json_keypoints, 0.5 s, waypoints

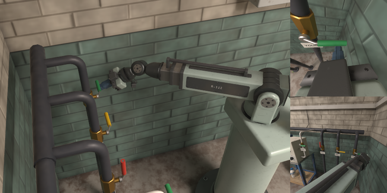R 689 -356 873, 83 -22 -51, -3 -93 36, 0. Camera 791 724 1805, -21 -70 -68, -96 29 -1
{"arm": {"points": [588.6, -329.4, 933.4, 689.0, -346.7, 869.2, 688.4, -365.3, 876.3]}}

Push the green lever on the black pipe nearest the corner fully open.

{"arm": {"points": [593.1, -330.4, 931.8, 694.0, -347.3, 868.2, 693.3, -367.0, 875.9]}}
